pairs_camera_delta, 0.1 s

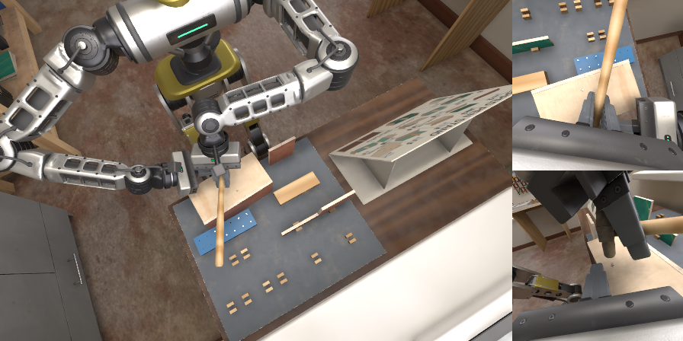R -108 -7 750, 89 -14 43, 31 88 -35, 0. L -88 31 693, 5 68 73, -100 4 4, 12. Base. Camera 806, -6 -34 -94

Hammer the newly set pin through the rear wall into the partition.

R: position x=+1 y=+0 z=+1 rotation rx=+0.0 ry=-0.1 rz=+0.0 grip=+1 | L: position x=+3 y=+6 z=+18 rotation rx=+0.1 ry=-0.1 rz=+0.0 grip=-12 | base forward=+0 left=+0 turn_left=+0.0
